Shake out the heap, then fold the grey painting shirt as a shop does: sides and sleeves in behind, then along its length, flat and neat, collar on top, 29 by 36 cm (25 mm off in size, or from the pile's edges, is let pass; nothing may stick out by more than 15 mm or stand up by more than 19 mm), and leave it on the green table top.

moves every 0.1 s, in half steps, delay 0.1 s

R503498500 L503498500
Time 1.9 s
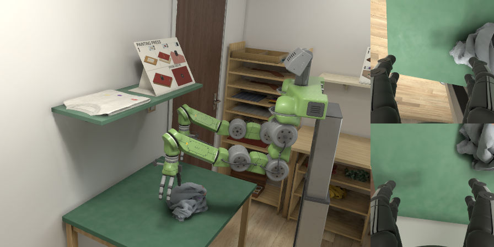C519 R504714734500600500468500405126t518426647i518574647m482574647r482426647e579667722 L490709618500600500532500595126t518574647i518426647m482426647r482574647e566665618

L504498501
R503498503 B500502499
L507498504 B500503498
R505498504500498500500 L507498504500498500500 B500505497
R505498504 L510500503 B501506497
R503498505500498500500 L512500505500498500500 B501508496
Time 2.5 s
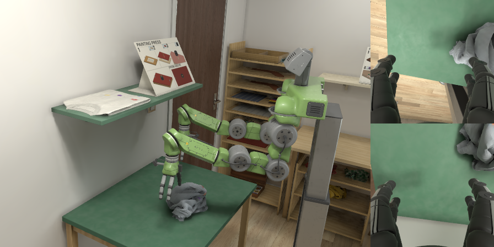C519 R504714735500600500469500405126t518426647i518574647m482574647r482426647e579667721 L491709618500600500532500595126t518574647i518426647m482426647r482574647e566665617

R503500505 L512498505500498500500 B501509495
R504500508500498500500 L512498507500498500500 B500511494
R505498509500496500500 L515498507500498500500 B500512493
R505498509 L518498507500496500500 B501513492
R505498509502498501500 L519498508500496500500 B501514492
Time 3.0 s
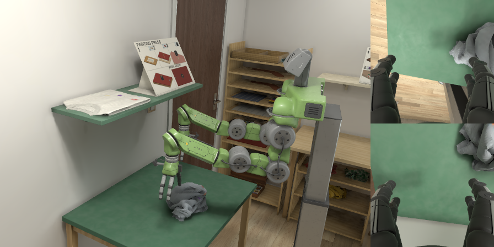C519 R504714734500600500469500405126t518426647i518574647m482574647r482426647e578667718 L491709618500600500531500595126t518574647i518426647m482426647r482574647e566665614

R504498511500496500500 L518498510500496500500 B501515492
R503498513500496500500 L518500510500496500500 B501515491
R505498512500496500500 L519500511 B501516491
R505498512 L521500512500496500500 B501517490
R505498512500496500500 L522498511 B501517490
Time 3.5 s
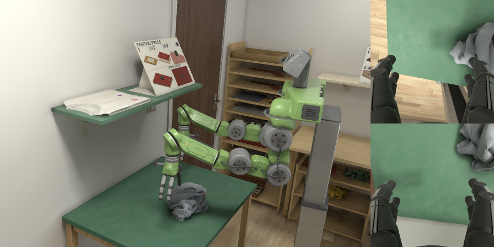C519 R504714734500600500469500405126t518426647i518574647m482574647r482426647e578667715 L491709618500600500532500595126t518574647i518426647m482426647r482574647e566665611

R505498512502496501500 L521498509500496500500 B501517490
R505498512502496501500 L521498509500496500500 B501517491
R504498514499496502500 L521498512501496498500 B502517491
R504498514499496502500 L519500511501496498500 B502516491
R505500512500496500500 L518500510500496500500 B501516491
